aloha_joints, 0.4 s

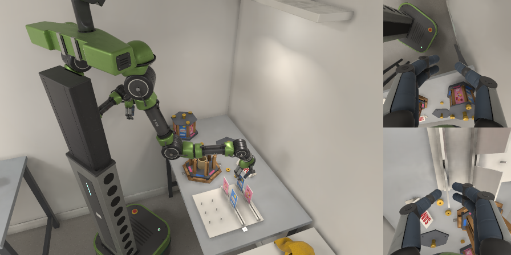R joints 53 12 83 11 -62 160, 393 -619 966, -9 6 -99, -81 58 10, 20, tips 0 -19 145, 12 18 147, -12 18 147. L joints -10 -25 135 -25 -78 -142, 350 220 1068, 0 0 -100, 87 50 0, 29, tips 0 24 145, 12 -23 147, -12 -23 147. Torso joints 822. Base. Camera -539 -930 2020, 65 47 -60, 59 -81 1
[-0.168, -0.438, 2.362, -0.428, -1.365, -2.486, 0.23, 0.000, 0.024, 0.145, 0.012, -0.023, 0.147, -0.012, -0.023, 0.147, 0.932, 0.211, 1.443, 0.191, -1.088, 2.788, 0.16, 0.000, -0.019, 0.145, 0.012, 0.018, 0.147, -0.012, 0.018, 0.147, 0.822, 0.000, 0.000, 0.000]

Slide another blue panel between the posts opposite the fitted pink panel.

[-0.168, -0.437, 2.361, -0.428, -1.365, -2.487, 0.23, 0.000, 0.023, 0.145, 0.012, -0.023, 0.147, -0.012, -0.023, 0.147, 0.933, 0.208, 1.440, 0.192, -1.080, 2.786, 0.08, 0.000, -0.014, 0.145, 0.012, 0.012, 0.147, -0.012, 0.012, 0.147, 0.822, 0.000, 0.000, 0.000]
